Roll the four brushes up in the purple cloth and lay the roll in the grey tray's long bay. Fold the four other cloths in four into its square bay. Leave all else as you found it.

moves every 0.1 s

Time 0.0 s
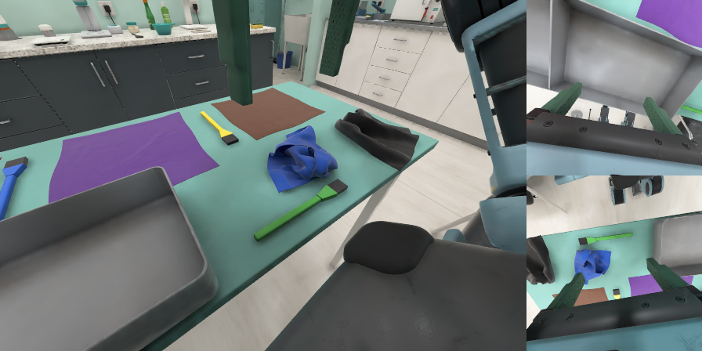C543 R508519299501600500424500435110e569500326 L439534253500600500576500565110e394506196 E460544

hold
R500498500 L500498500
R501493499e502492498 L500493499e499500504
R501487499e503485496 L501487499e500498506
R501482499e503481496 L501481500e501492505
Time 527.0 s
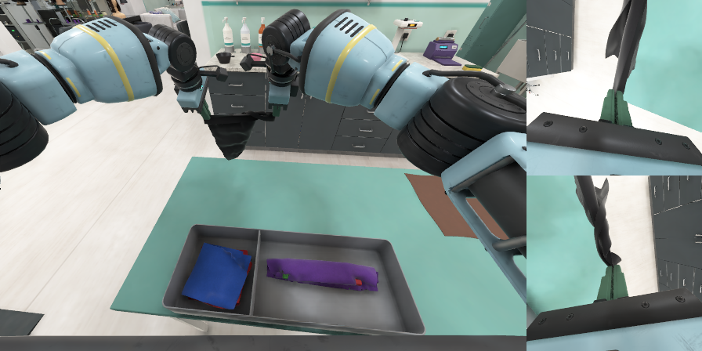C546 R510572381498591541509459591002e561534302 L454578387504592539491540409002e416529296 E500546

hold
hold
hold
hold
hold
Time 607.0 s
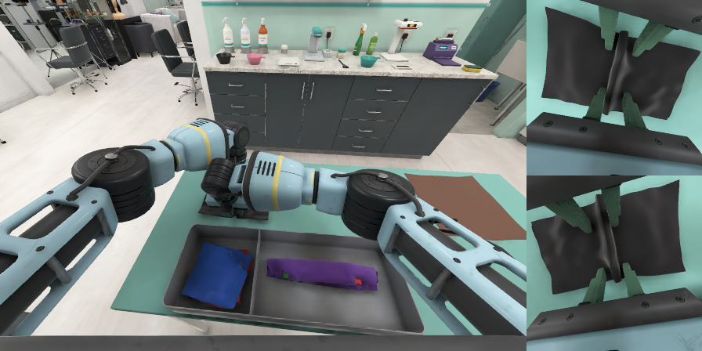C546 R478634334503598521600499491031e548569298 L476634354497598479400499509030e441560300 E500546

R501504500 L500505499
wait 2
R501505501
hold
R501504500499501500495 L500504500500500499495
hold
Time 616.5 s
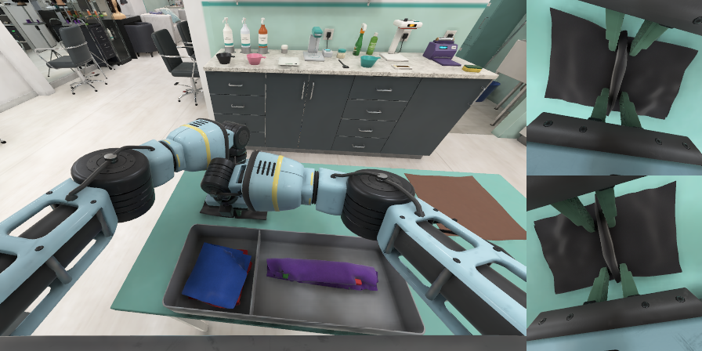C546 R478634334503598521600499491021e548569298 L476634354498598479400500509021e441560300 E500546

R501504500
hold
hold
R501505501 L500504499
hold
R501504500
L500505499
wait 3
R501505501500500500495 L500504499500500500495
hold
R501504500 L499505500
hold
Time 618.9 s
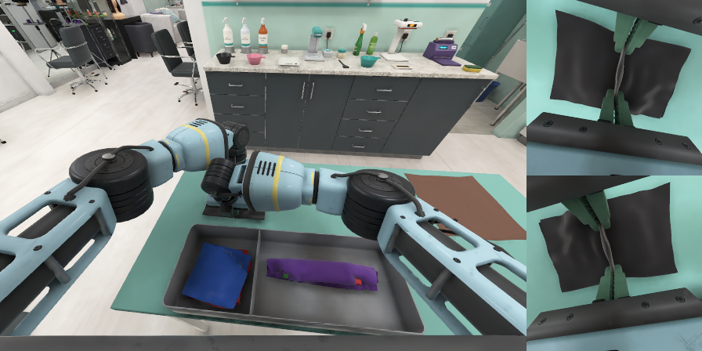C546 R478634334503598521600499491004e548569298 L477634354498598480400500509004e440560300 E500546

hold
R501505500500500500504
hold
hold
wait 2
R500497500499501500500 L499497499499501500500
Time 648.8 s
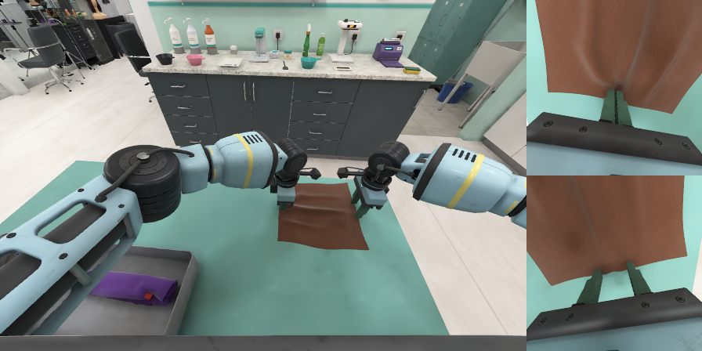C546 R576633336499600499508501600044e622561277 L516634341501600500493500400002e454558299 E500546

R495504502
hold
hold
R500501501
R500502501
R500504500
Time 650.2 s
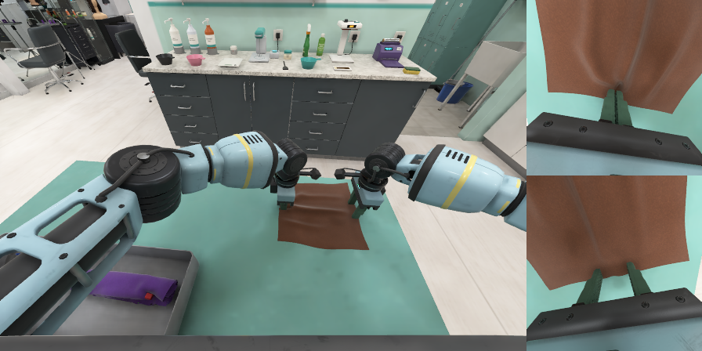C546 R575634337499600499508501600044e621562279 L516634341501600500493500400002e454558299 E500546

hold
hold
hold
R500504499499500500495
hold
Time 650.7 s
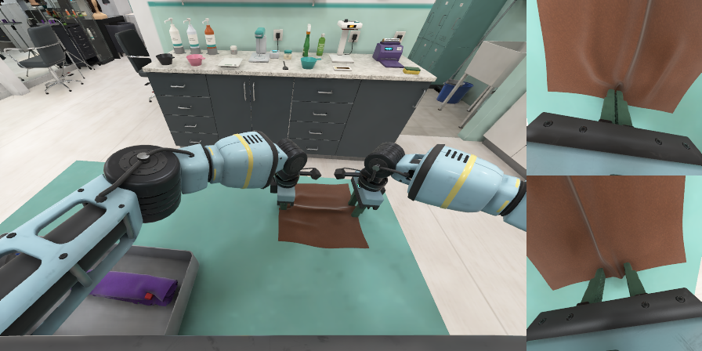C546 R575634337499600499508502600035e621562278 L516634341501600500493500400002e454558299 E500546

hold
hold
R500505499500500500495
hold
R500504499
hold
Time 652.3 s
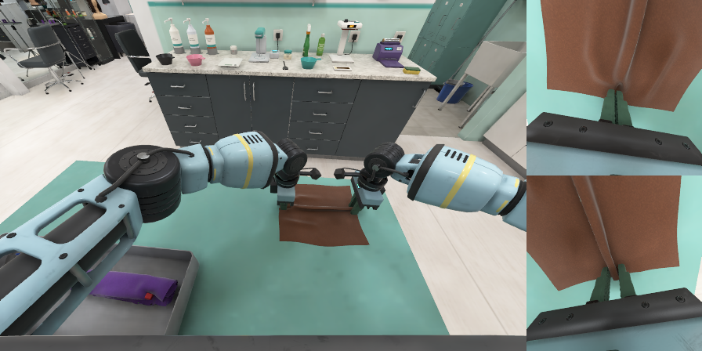C546 R575634337499600498508502600016e621562279 L516634341501600500493500400002e454558299 E500546

R500504499
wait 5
R500505499
hold
hold
R500504499
hold
hold
hold
hold
R500505499
hold
hold
R500504499
hold
hold
hold
hold
R500505499
hold
hold
R500504499
hold
hold
hold
R500505499
hold
hold
R500504499
hold
hold
hold
R500505499
hold
hold
R500504499
hold
hold
hold
R500505499
hold
hold
R500504499
hold
R500505499500500500495
hold
R501504499499500500500
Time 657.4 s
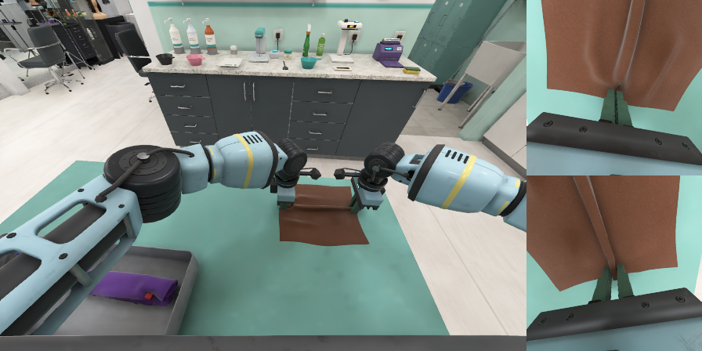C546 R575634337499600499508501600012e621563278 L516634341501600500493500400002e454558299 E500546

hold
R500505500499500500497
R500505500499500500504
R500504499500500500504
hold
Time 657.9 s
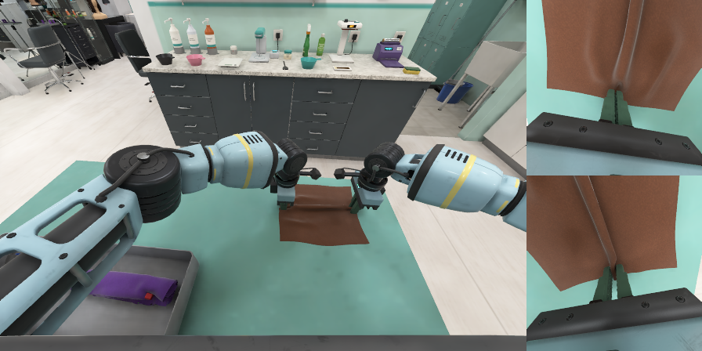C546 R575634337499600499508501600009e621563279 L516634341501600500493500400002e454558299 E500546

hold
hold
R500505499
hold
hold
hold
R500504499
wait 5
R500501499 L500501500
R500498499 L500498500
R500495500 L500495500
R500492500 L500493500
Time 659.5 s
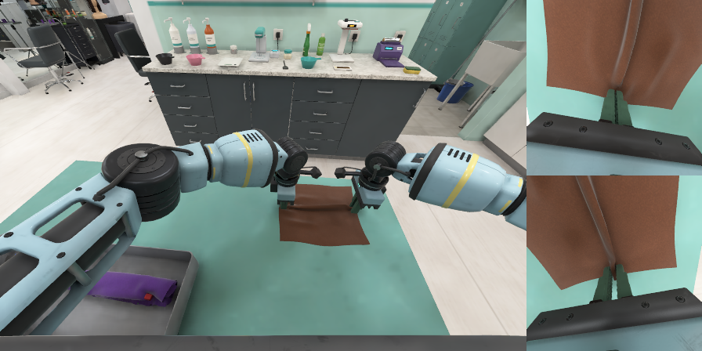C546 R575633336499600499508501600009e621562278 L516633340501600500493500400002e454557299 E500546

R499492500500500500504 L500493499
R499493500 L500493499
R500493500 L500493500
R500494500 L500494500
R500497500499500500500 L500497500
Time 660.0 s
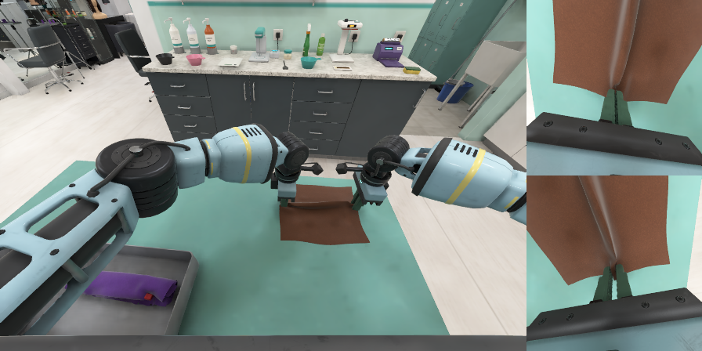C546 R575629336499600499508501600009e621560278 L516629340501600500493500400002e453555299 E500546

L500499500
R500500500
hold
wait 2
R500494499 L500494500500500501500
R500486498501499499500 L499486500
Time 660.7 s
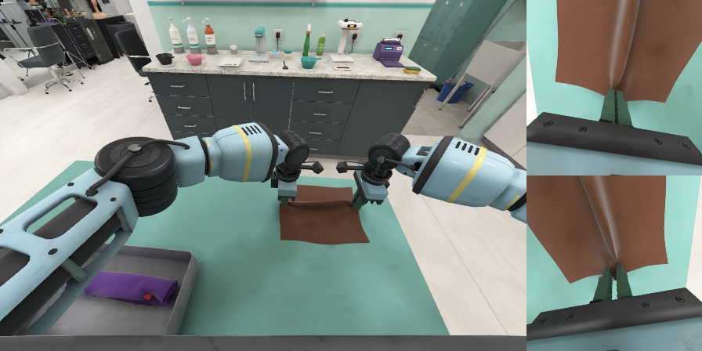C546 R575627336499600498508502600009e622560278 L516627340500600500493500400002e453555299 E500546

R499478498 L498478499
R499474497501499499500 L497474498
R498471496501500500500 L497471498e493480502
R498471496501500500500 L497471498501500501500
R497471496501500500500 L496471498
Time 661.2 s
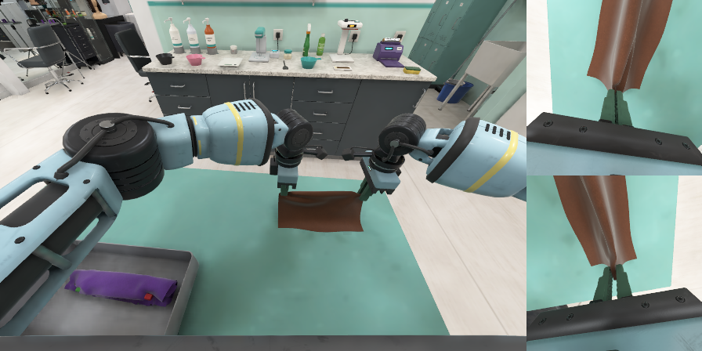C546 R574612334500600501507499600009e624555277 L515612339499600501493501400002e450546300 E500546

R496471496502501500500 L496472498501500500500
R496474496 L496475498501501500500
R496479496501501500500 L496478497502501500500
R497484498 L497483498
R498489498 L498489499
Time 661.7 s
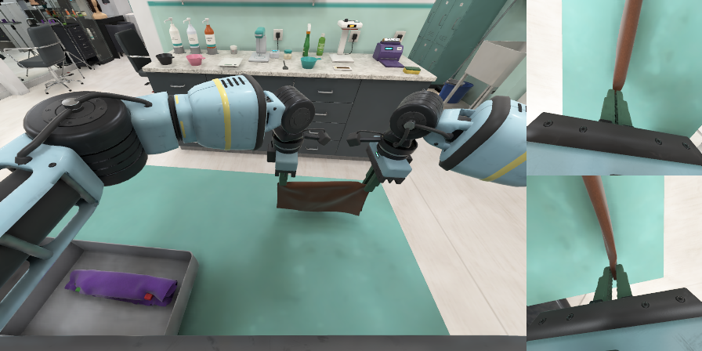C546 R572600333500600503508497600009e625550276 L513601339500600503492503400002e445538301 E500546

R499494499 L499495499
hold
hold
hold
hold
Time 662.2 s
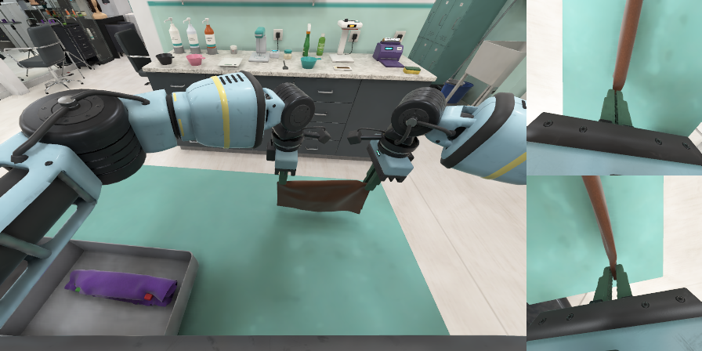C546 R572599332500600503508497600009e625549276 L513600338500600503492503400002e445538300 E500546

hold
hold
hold
hold
hold
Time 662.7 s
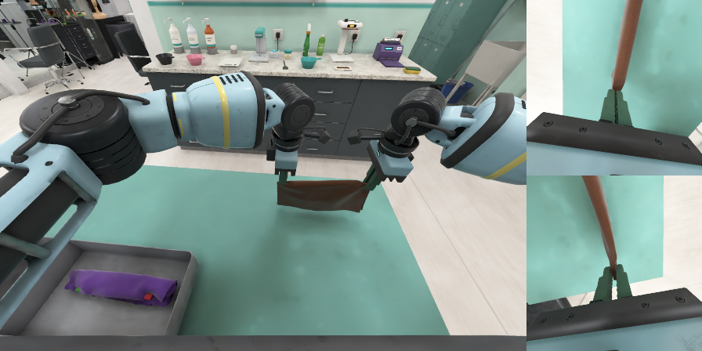C546 R572599332500600503508497600009e625549276 L513600338500600503492503400002e445538300 E500546

hold
hold
hold
hold
hold
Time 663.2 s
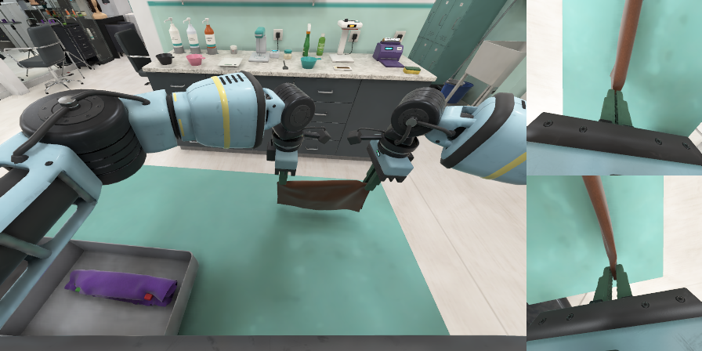C546 R572599332500600503508497600009e625549276 L513600338500600503492503400002e445538300 E500546

B500501500
B500503500
B500505500
B499508500
B499511500
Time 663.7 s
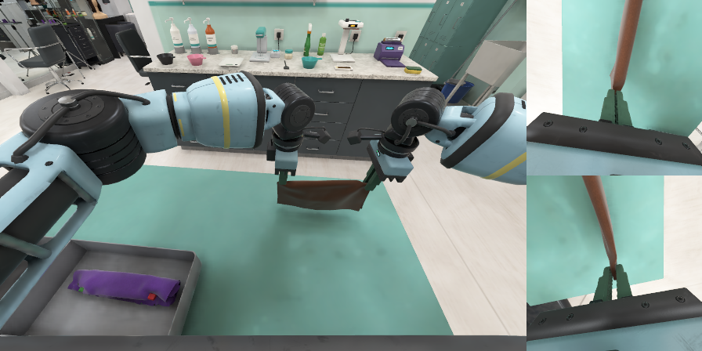C546 R572599332500600503508497600009e625549276 L513600338500600503492503400002e445538300 E500546

B499514500
B499516500
B499518500
B499521499
B499524499
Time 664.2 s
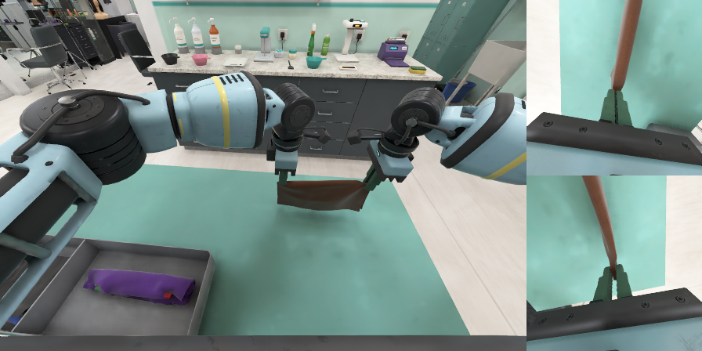C546 R572599332500600503508497600009e626549276 L513600338499600503492503400002e446538300 E500546

B498526500
B498527500
B498529500
B498532499
B498534499
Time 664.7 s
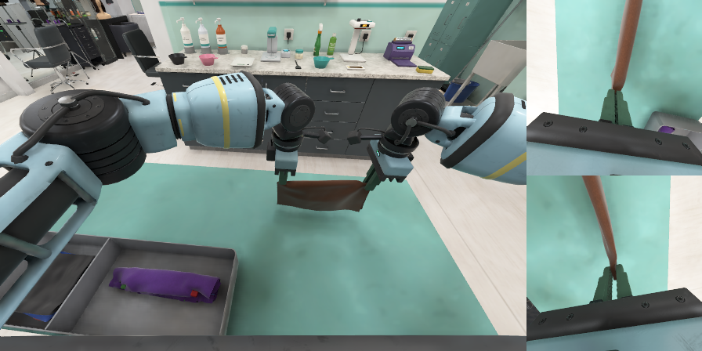C546 R572599333500600503508497600009e626549276 L513600338499600503492503400002e446538300 E500546

B498535500
B498536500
B497537499
B497538499
B498538500
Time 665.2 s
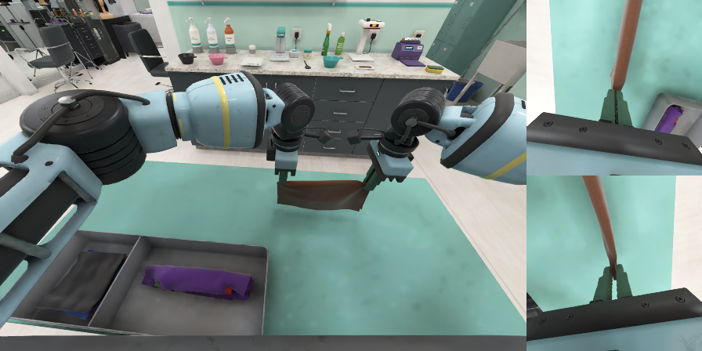C546 R572599333500600503508497600009e627549277 L513600338500600503492503400002e447538301 E500546

B498539500
B497540499
B497540499
B498540500
B498540500
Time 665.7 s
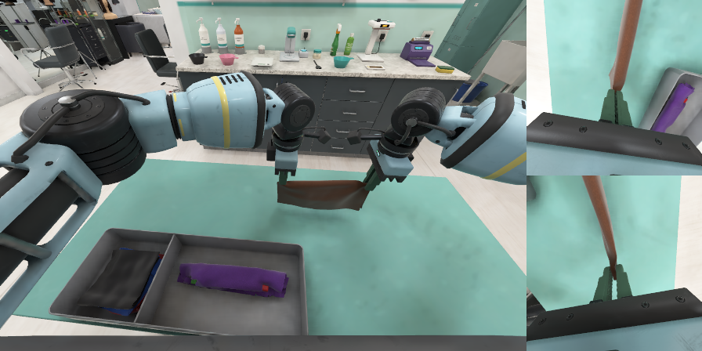C546 R572599333500600503508497600009e627549277 L513600338500600503492503400002e447538301 E500546

B497540499
B497539499
B498539500
B498538500
B498536499
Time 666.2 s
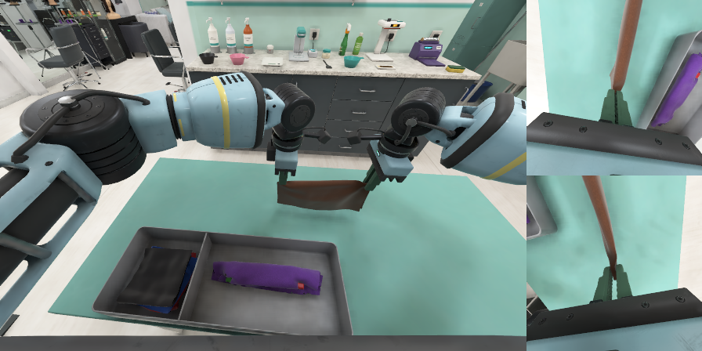C546 R572599332500600503508497600009e627549276 L513600338500600503492503400002e447538300 E500546

B497535499
B497534500
B498532500
B499530500
B498528499
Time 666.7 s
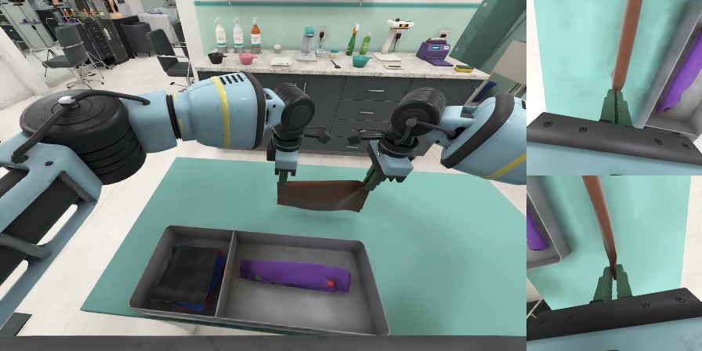C546 R572599332500600503508497600009e626549276 L513600338500600503492503400002e447538300 E500546

B498526499
B498524500
B499522500
B499520500
B499517500
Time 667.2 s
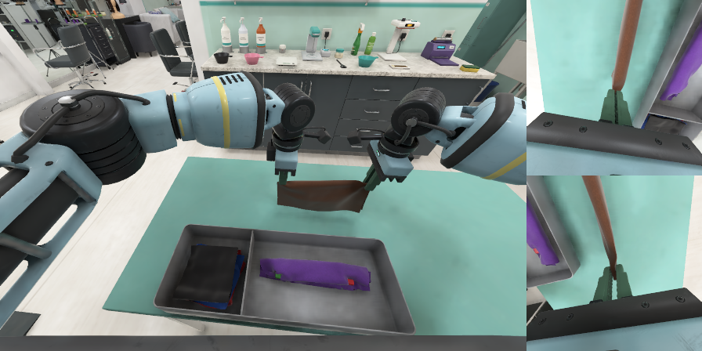C546 R572599332500600503508497600009e626549276 L513600338500600503492503400002e446538300 E500546

B499514500
B499511500
B499509500
B500506500
B500504500
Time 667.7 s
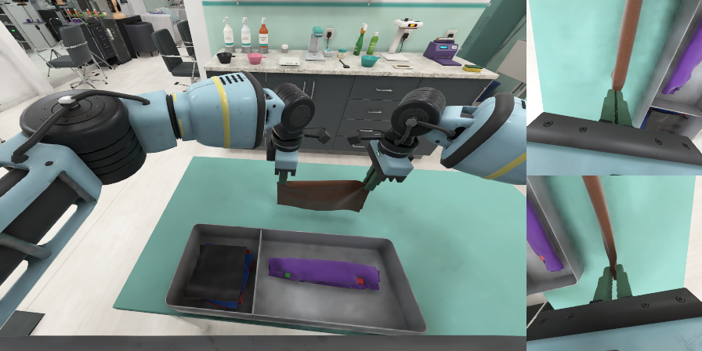C546 R572599333500600503508497600009e625549276 L513600338500600503492503400002e445538301 E500546

hold
hold
hold
hold
hold
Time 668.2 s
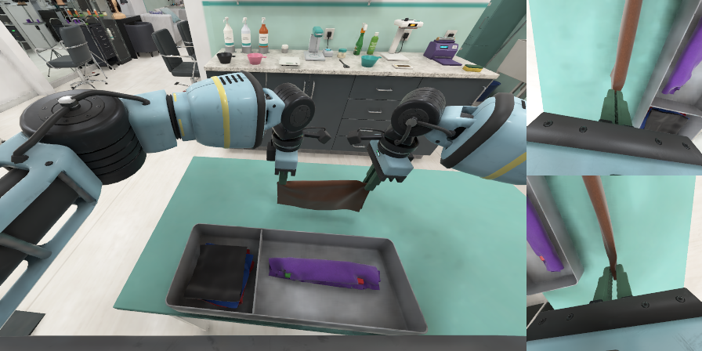C546 R572599332500600503508497600009e625549276 L513600338500600503492503400002e445538300 E500546

hold
hold
R492500505 L493500505
R484500511501500500500 L484500512501500500500
R474500517 L474500518
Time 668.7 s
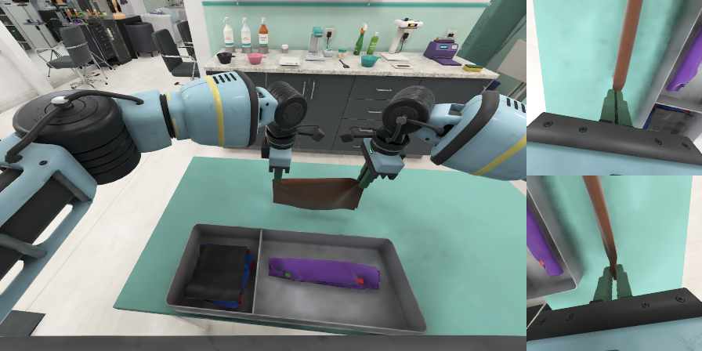C546 R567599336500600504508496600009e622550279 L508600341500600504492504400002e442538301 E500546

R468499521501500500500 L468499521501500499500
R465499522502500500500 L466499521
R465500521 L465500521502500500500e477498499
R465500519 L465500520e478497498
R464500518502500500500 L465499519501500500500
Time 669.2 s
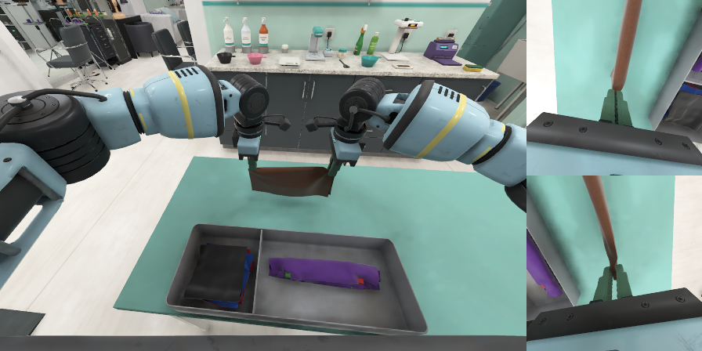C546 R548599347500600506508494600009e606550291 L489599352500600506492506401002e431538300 E500546

R463500516 L464500517501500500500
R462500515 L463500516
R462500514501501500500 L463501515501501500500
R462501514 L462502515e479500495
R462502513 L462502514501500500500
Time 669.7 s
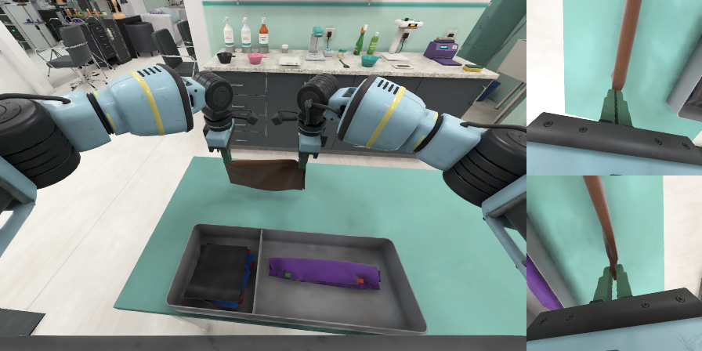C546 R528600355501600507509493599009e587550299 L469600361500600507491507401002e419539299 E500546

R463503512501500500500 L463502513
R466503509 L466504510501500500500
R470502508501500500500 L470502509
R477501506 L477501507501500500500
R485501503 L485501504
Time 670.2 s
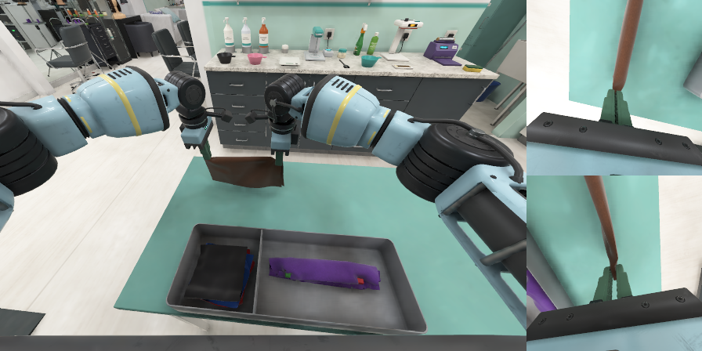C546 R512601359501600508509492599009e569549302 L453601365501600509491509401002e411541296 E500546

R493501501 L493500502
R498500501
L500500500
R500500500
hold
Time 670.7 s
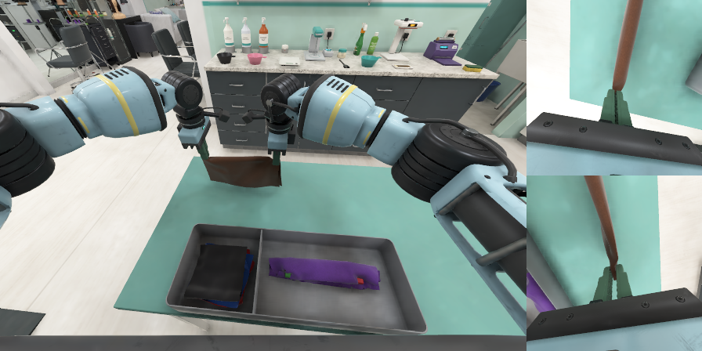C546 R511601359501600508509492599009e567549303 L452601365500600509491509401002e410541296 E500546

R500504500 L500505500
R499509500501500500500 L500510499500500499500
R499514496 L499514496e495503499
R499515491 L498515491
R499514486 L498513486
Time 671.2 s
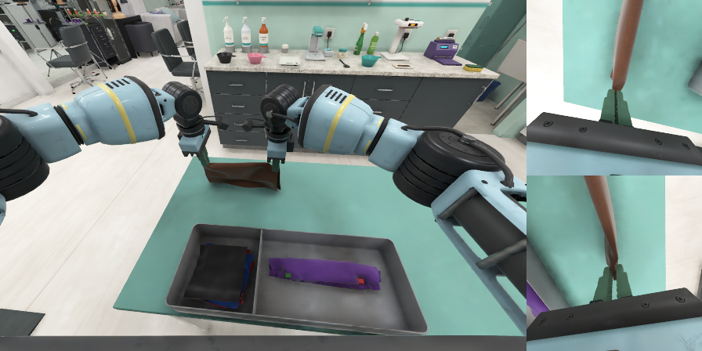C546 R511607356501600509509491599009e568552302 L452607362501600509491509401002e407542295 E500546

R498511483 L498511482
R498512481 L498512481
R498513482 L498513482
R498514484 L498514484
R499514484 L498515484
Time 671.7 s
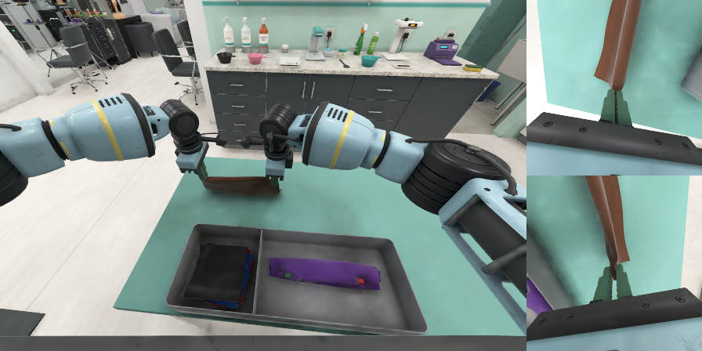C546 R510614347501600510509490599009e573556301 L451614353501600509491509401002e400545292 E500546

R499515484 L499515484499500500500
R498515484 L499514484
R498515484 L498514484e491502495
R498515484 L498515483
R498514484 L498514484
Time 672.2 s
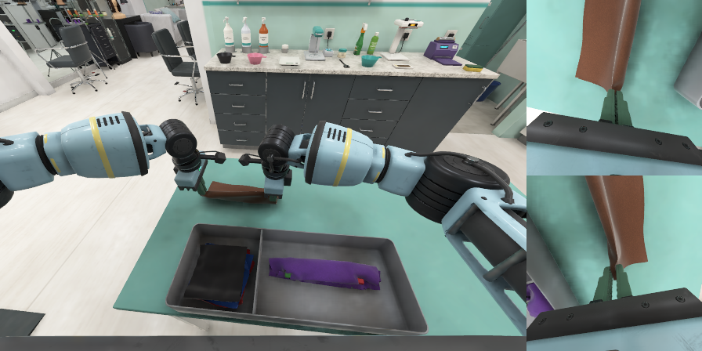C546 R509621338501600510509490599009e577561300 L450622344501600508491508401002e395547289 E500546

R499514483 L498514484
R499515483 L498515484
R498514485 L498515484
R498513487 L498514486
R499513488499500500500 L499512488
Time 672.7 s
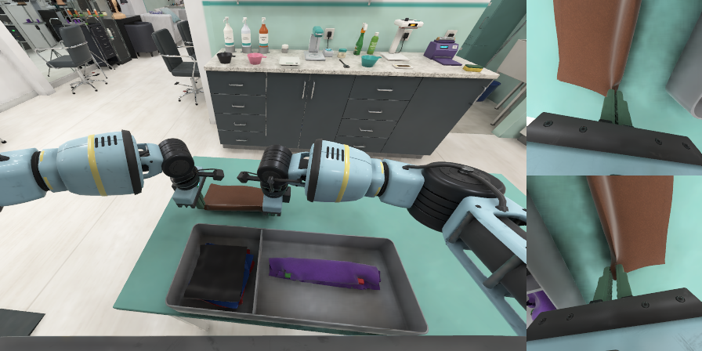C546 R508629330501600509509491599009e579565299 L449630336501600508491508401002e391551286 E500546

R500510491 L499510491
R499507494 L499507494
R499504497
L500501499
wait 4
R500499499
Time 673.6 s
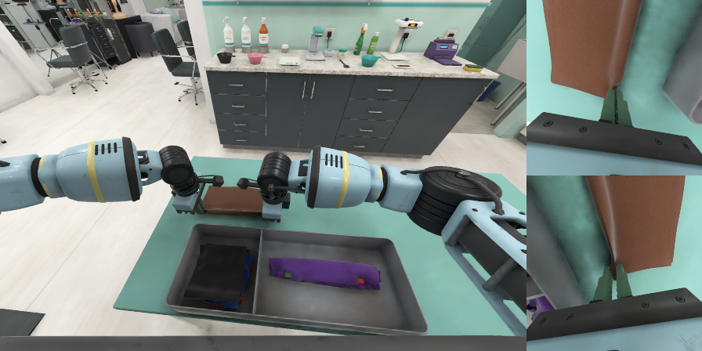C546 R508632328501600509509491599009e579567298 L449632334501600508491508401002e390552285 E500546

hold
R501499500
hold
hold
R500500500500500500511 L500500500500500500512
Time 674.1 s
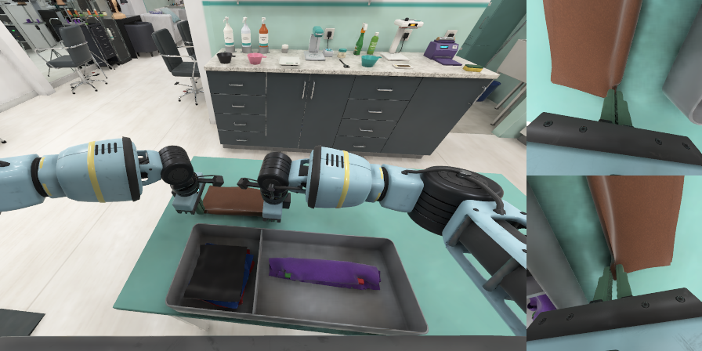C546 R508631328501600509509491599009e579567298 L449632334501600508491508401002e390552285 E500546

hold
hold
hold
hold
R499499496 L500500496
R499498490e503496500 L499498490
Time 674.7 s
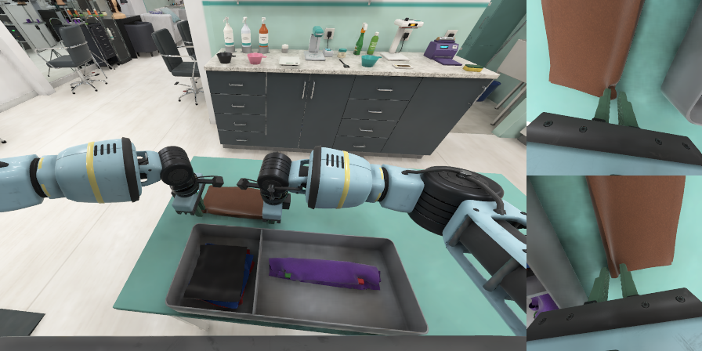C546 R508631327501600509509491599020e579567298 L449632333501600508491508401014e389552285 E500546

R499496488 L498496488
R499494489 L498494489500500500504
R499492494 L499492493
R500488499500500500503 L500488499500500500504
R501487502 L500486502e501490501
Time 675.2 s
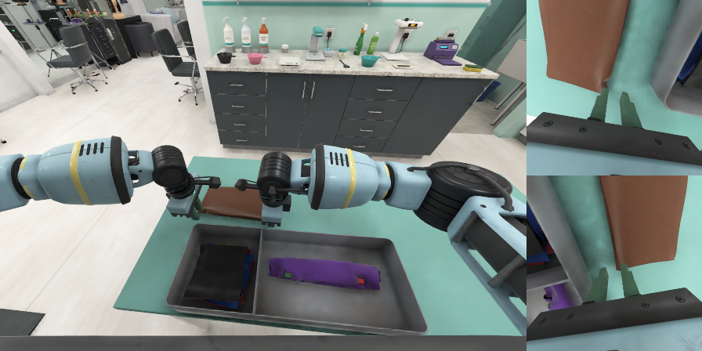C546 R508626323501600509509491599023e580565299 L448627329501600508491509401022e386550283 E500546

R501487502 L501487503
R500491502 L501491502
R500496501
hold
hold
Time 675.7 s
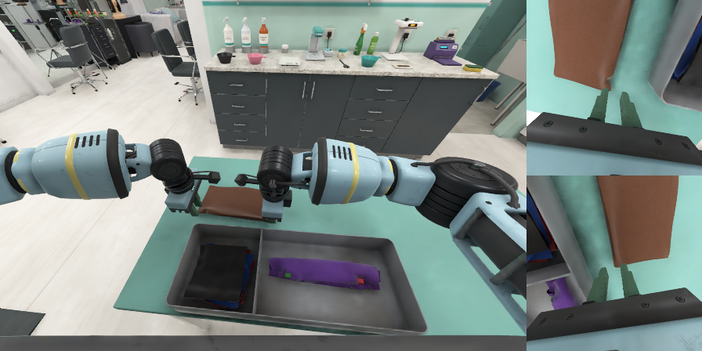C546 R508624324501600509509491599023e581563299 L449624330501600508491508401022e387548283 E500546

R499496502500503501503 L501495508500503500503
R498491505499506502509 L503491517499507499510
R497487507498510503500 L506486526498511498500
R495486508498513503505 L508485531498514498505
R494488506499515503500 L510487531498515498500
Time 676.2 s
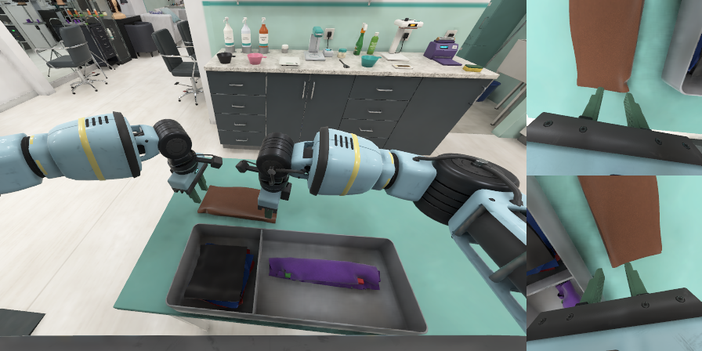C546 R506618327498600507526494596037e580561300 L451618342505600505474506404037e392547287 E500546

R493493503499516504505 L511492526498515498505
R492497501500515504500 L511497522498516498500
R491499499500515503504 L511499519498516498504e523501512
R489500498500516504500 L512500517498516498500
R489500498501516504504 L513499517498516498504
